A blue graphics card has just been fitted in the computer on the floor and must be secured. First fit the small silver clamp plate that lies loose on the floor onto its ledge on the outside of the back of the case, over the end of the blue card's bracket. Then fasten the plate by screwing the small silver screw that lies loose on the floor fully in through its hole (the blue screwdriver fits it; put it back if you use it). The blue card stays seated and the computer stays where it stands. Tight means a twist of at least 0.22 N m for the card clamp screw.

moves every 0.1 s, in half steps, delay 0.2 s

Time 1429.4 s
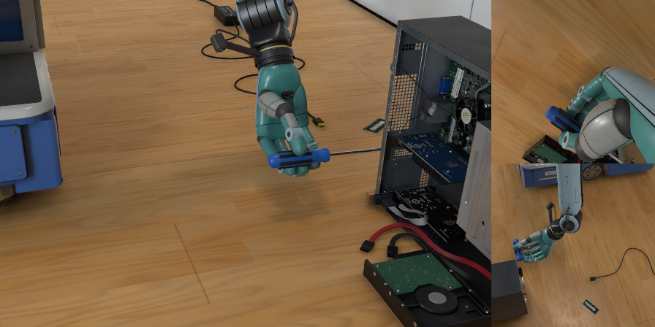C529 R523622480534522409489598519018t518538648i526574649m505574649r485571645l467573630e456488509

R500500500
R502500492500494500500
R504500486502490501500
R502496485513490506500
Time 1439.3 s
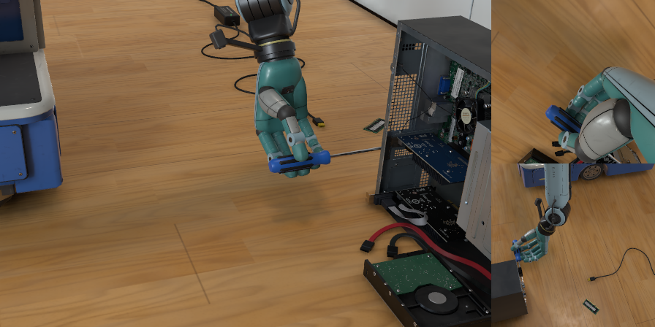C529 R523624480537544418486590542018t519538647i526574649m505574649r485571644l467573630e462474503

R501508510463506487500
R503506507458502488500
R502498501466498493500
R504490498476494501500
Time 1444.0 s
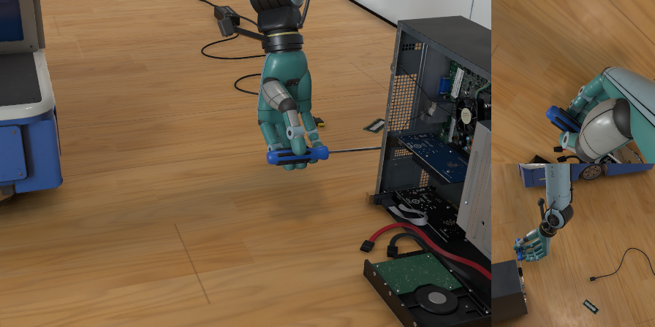C529 R522622482528550418483586547018t518538648i525574649m505574649r485571644l467573630e463471501

R507484481516488512500
R508490484494488506500
R504496493476492497500
R502502501461496490500
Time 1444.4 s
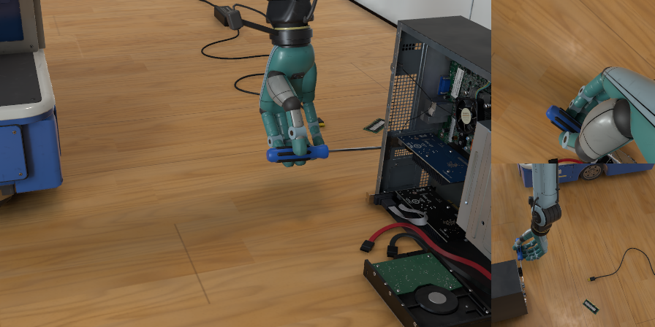C529 R523620481527564428476577559018t518538648i525574649m505574649r485571644l467573630e468465496

R501506506457498485500
R501510506468500483500
R500514507483500482500
R500512507495502485500
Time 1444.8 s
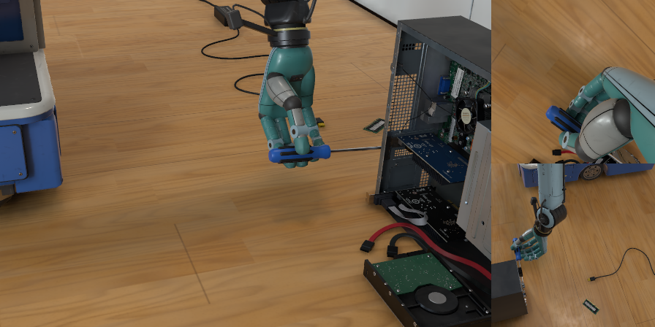C529 R523620480531549419477587544018t518538648i525574649m505574649r485571644l467573630e463473502

hold
R502502504500500496500
hold
hold
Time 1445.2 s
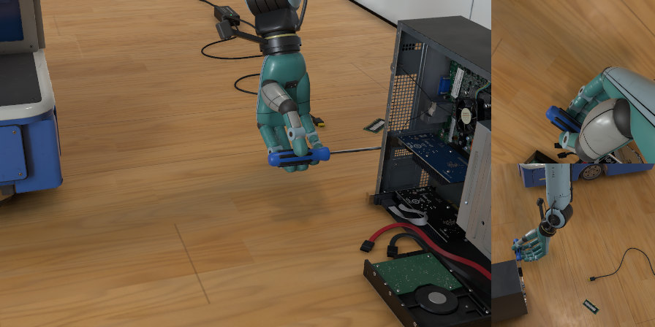C529 R523622480533543416484590540018t518538648i525574649m505574649r485571644l467573630e460476503

R503494507499504502500
R503490511501508506500
R503488511513510510500
R503488507526508511500
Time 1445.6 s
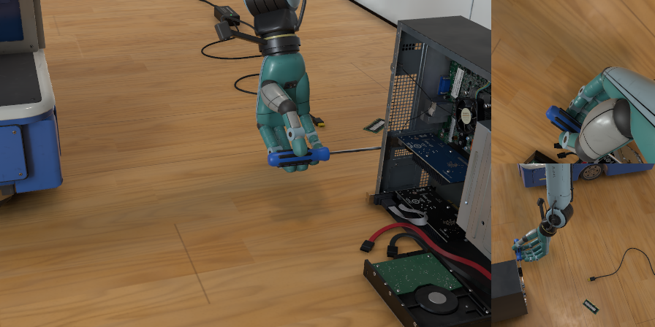C529 R523622481532543416484590540018t518538648i525574649m505574649r485571644l467573630e460475504

R503488499539504512500
R503490495543502510500
R506500483536492503500
R507510474521484492500
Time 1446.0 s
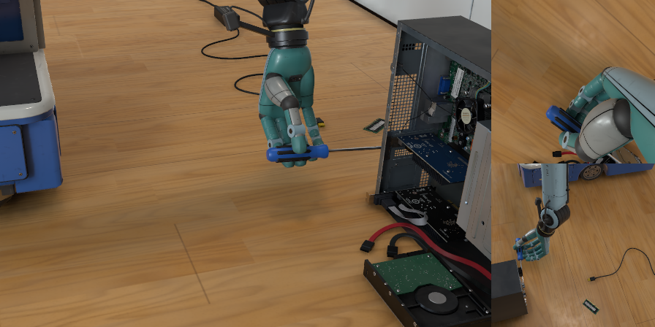C529 R522621482527558423479582554018t518538648i525574649m505574649r485571644l467573630e466468500

R505516477498484487500
R502514489479490485500e445546513
R500510500466496483500
R501506506458500484500
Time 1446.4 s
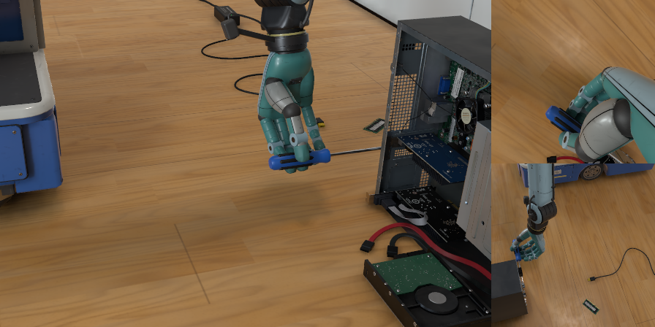C529 R523623479534560428479580557018t518538648i525574649m505574649r485571644l467573630e465467495

R501494517465508492500
R500484526476516504500
R499480525500516512500
R501482517522512514500
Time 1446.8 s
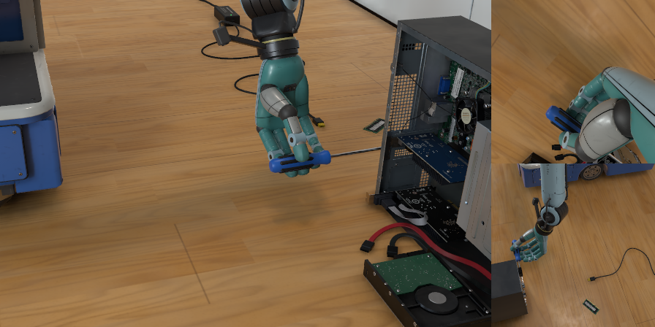C529 R523622480534544417484590541018t518538648i525574649m505574649r485571644l467573630e458476502

R501486506538508514500
R504488498544504513500
R506488487533494511500
R506490478517486506500
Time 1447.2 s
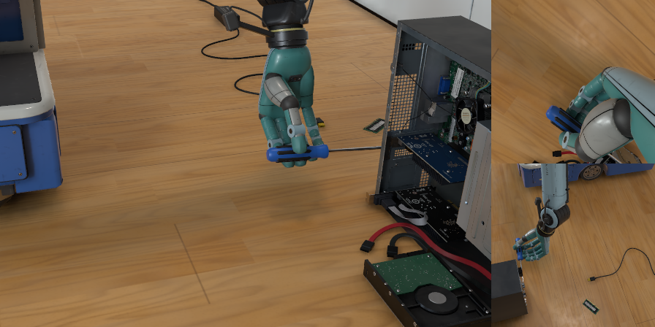C529 R522621482526558423479582554018t518538648i525574649m505574649r485571644l467573630e464469499

R505496480496486500500
R504502490475490494500
R503506499462494489500
R501508506459498486500
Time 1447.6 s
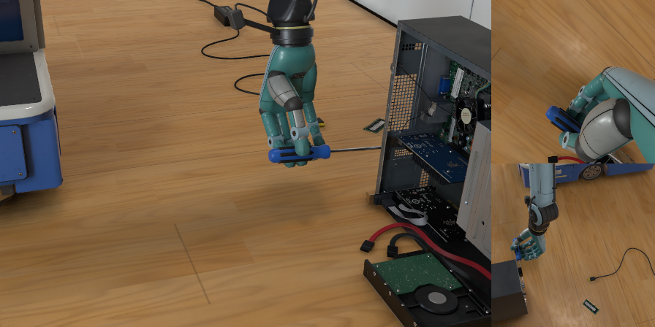C529 R523620479530561426474579555018t518538648i525573649m505574649r485571644l467573630e466466496

R499510509468502483500
R500512512482506484500
R498510511494506487500
hold
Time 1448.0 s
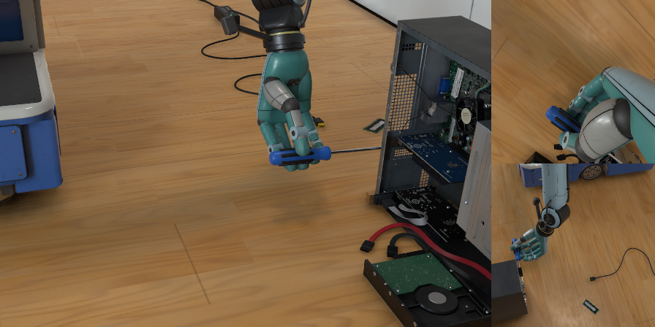C529 R523621479533545417481589540018t518538648i525574649m505574649r485571644l467573630e459475502

hold
hold
hold
R503494507498504503500
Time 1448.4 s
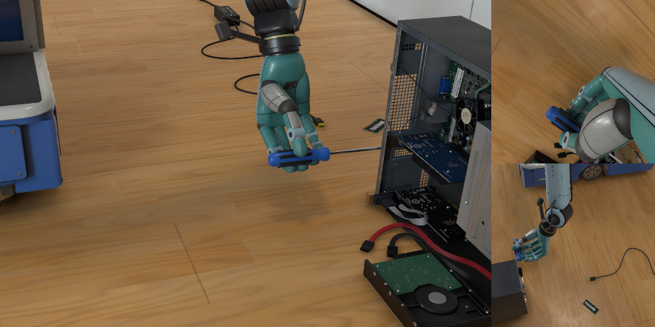C529 R523622480533543416484590540018t518538648i525573649m505574649r485571644l467573630e458477503

R503488511500508507500
R503486511512508512500
R503486507527506514500
R503488499539504512500
R504492493543502510500
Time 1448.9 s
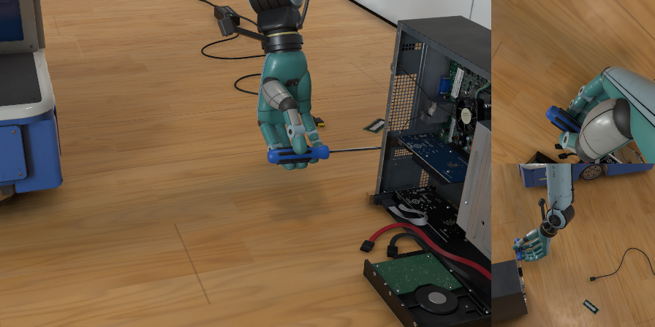C529 R523621482529546416482589542018t518538648i525574649m505574649r485571644l467573630e461474503

R505502484535494500500
R505514477522486490500
R503520480501486484500
R501518491480490483500
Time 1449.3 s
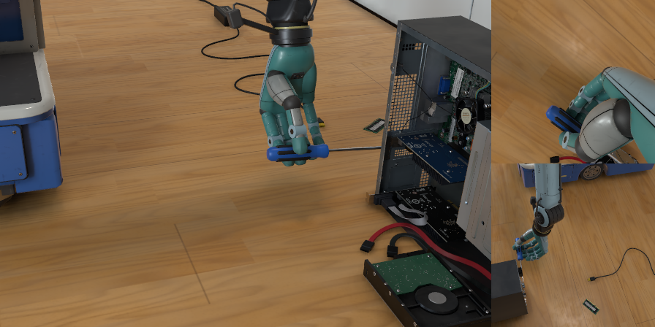C529 R523621481527563427478578559018t518538648i525574649m505574649r485571644l467573630e466466496

R500512500466496483500
R501506506458500484500e436576543
R501492514465508495500e464556543
R500480523477514507500
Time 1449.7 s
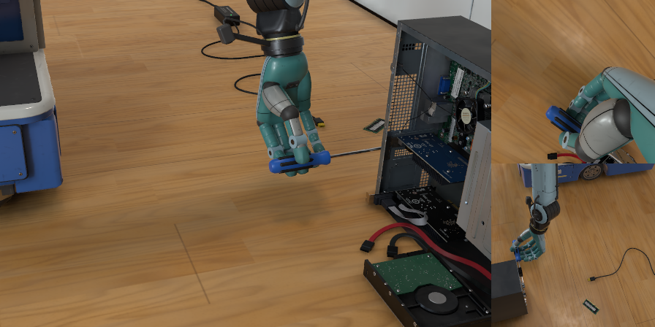C529 R523623479536554424481584551018t518538648i525574649m505574649r485571644l467573630e458474498

R501476522501514514500
R501480514521510515500
R502484504535506515500
R505490496542502512500
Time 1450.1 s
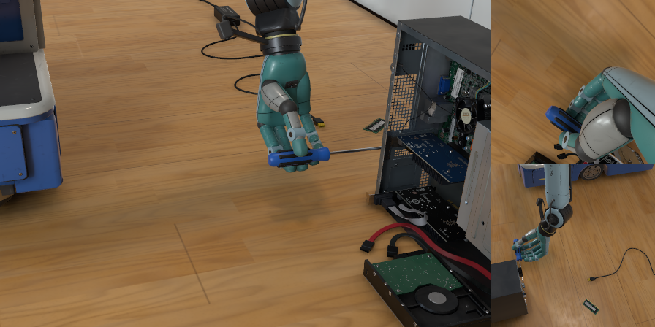C529 R523621481531545416483589542018t518538648i525574649m505574649r485571644l467573630e457477502

R504502486537494501500
R505514477522486490500
R503518480501486484500
R502516489480492483500
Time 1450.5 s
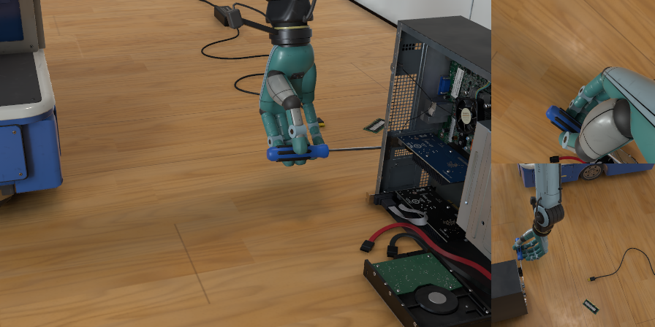C529 R523621481528563427478578559018t518538648i525574649m505574649r485571644l467573630e464467495

R500512500466496483500
R501508506458500484500
R501500510466504491500e472552542
R501492514478508498500e500524535
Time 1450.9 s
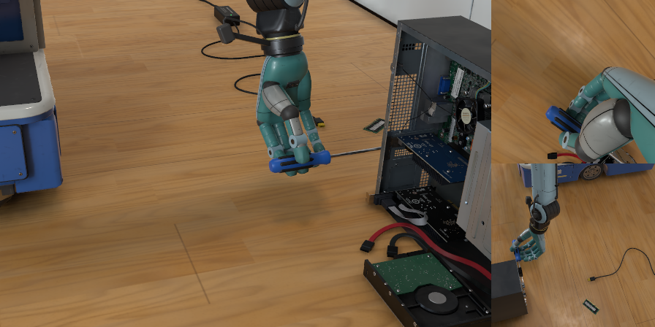C529 R523623479536554424481584551018t518538648i525574649m505574649r485571644l467573630e456475498

R502488513e514502523
hold
R502494504497502501500
hold
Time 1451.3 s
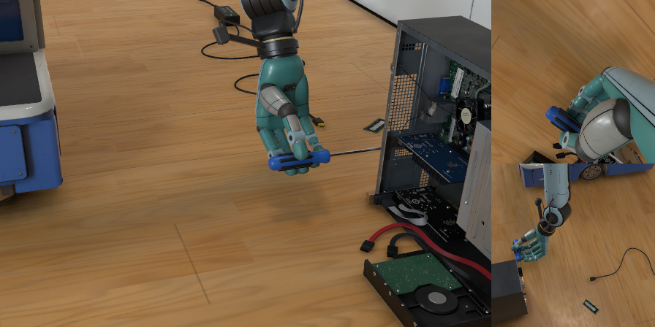C529 R523622480535544417484590541018t518538648i525573649m505574649r485571644l467573630e456478502

hold
hold
R504492498499498506500
R503486495501496510500
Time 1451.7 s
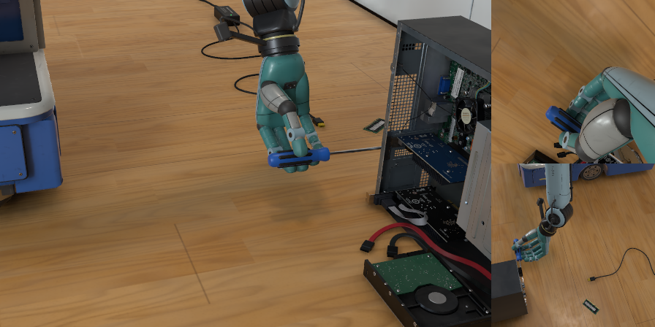C529 R523622480534543416484590540018t518538648i525573649m505574649r485571645l467573630e456478502

R504484493512496515500
R504486493526498516500t499524491i500486495
R504488493537500516500
R503492495542502512500
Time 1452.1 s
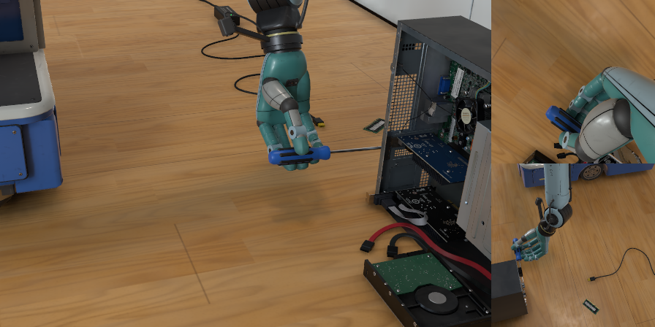C529 R523621480533548419478587543018t518538648i525574649m505574649r485571644l467573630e460474501

R502504501535506500500
R496520510525512487500
R496524514502512482500
R497520512481508481500
